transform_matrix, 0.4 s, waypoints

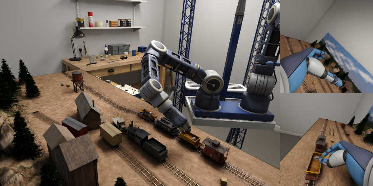R 567 -316 88, -26 52 -81, 89 45 0, 2, tips 13 30 105, 13 51 105, 5 37 60, -8 34 54. L 583 -34 358, 31 -95 5, -95 -30 9, 81, tips 13 10 103, 18 -89 104, 3 -89 105, -11 -90 102. Camera 1230 -466 505, -92 -7 -38, -8 100 3
right matrix: -0.369 0.891 -0.264 0.567 0.720 0.454 0.524 -0.316 0.587 0.004 -0.810 0.088; gripper: 0.002; thumb: 0.013 0.030 0.105; index: 0.013 0.051 0.105; middle: 0.005 0.037 0.060; ring: -0.008 0.034 0.054
left matrix: 0.069 -0.949 0.307 0.583 0.071 -0.302 -0.951 -0.034 0.995 0.088 0.046 0.358; gripper: 0.081; thumb: 0.013 0.010 0.103; index: 0.018 -0.089 0.104; middle: 0.003 -0.089 0.105; ring: -0.011 -0.090 0.102

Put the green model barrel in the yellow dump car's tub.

right matrix: -0.366 0.894 -0.259 0.553 0.723 0.448 0.526 -0.303 0.586 0.006 -0.810 0.067; gripper: 0.000; thumb: 0.013 0.032 0.104; index: 0.013 0.049 0.104; ring: -0.008 0.034 0.053
left matrix: 0.068 -0.949 0.307 0.583 0.071 -0.302 -0.951 -0.034 0.995 0.087 0.047 0.359
